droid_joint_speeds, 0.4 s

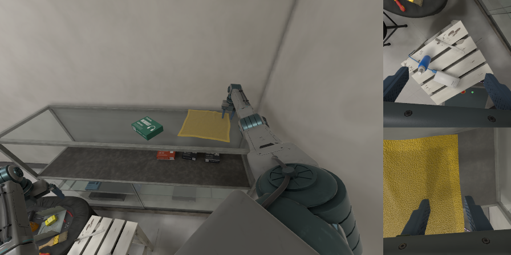R joints 53 51 31 32 -94 9, 564 -800 1056, 5 4 -100, -78 -63 -7, 50. L joints 44 0 63 0 -107 0, 724 239 990, 0 0 -100, 0 -100 0, 110. Torso joints 894. Camera 120 -60 1617, 58 -52 -62, -67 -75 0

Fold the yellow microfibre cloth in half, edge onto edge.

[0.01, -0.02, -0.08, -0.02, 0.07, -0.02, 0.54, 0.00, 0.00, 0.00, 0.00, 0.00, 0.00, 0.00, 0.000]
